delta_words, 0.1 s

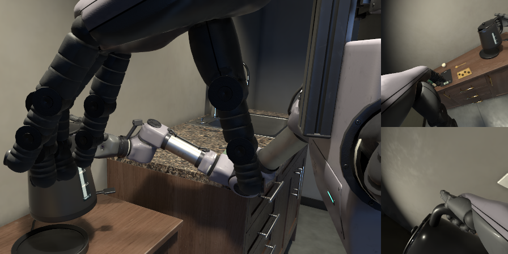R -290 243 805, -34 -20 -92, -93 -9 36, 0, tips 62 97 79, 22 55 87, 5 49 80, -12 45 74, -29 49 72. L -18 74 196, 0 100 0, 98 0 -19, 96, tips 15 12 123, 26 -105 124, 5 -106 125, -16 -106 122, -40 -102 103. Base. Camera 408, 1 24 97, 100 -5 0

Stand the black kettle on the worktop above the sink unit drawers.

R right 13 up 35 away 34 tipnear 2 cw 2 tipleft 1t496502499i500500496m500501497r500500498l500500500 L right 0 B500500500
